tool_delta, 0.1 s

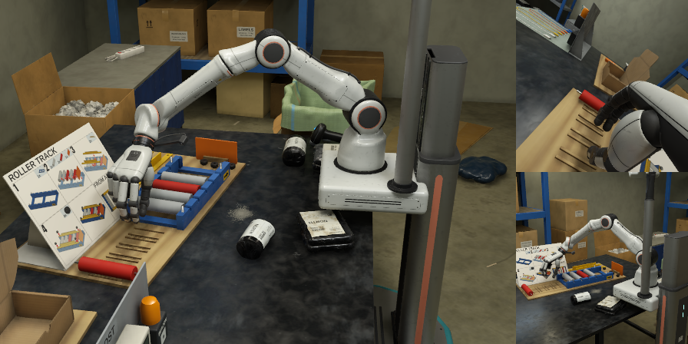R -348 870 1594, -4 98 -20, -29 -21 -93, 40, tips 22 36 176, 33 97 178, 9 98 178, -14 58 93, -30 56 84. Base. Camera 977, 0 42 91, 100 0 0

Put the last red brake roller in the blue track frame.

R500551513499499500501t499501500i500500500m500500500r500500500l501500499 B500500500
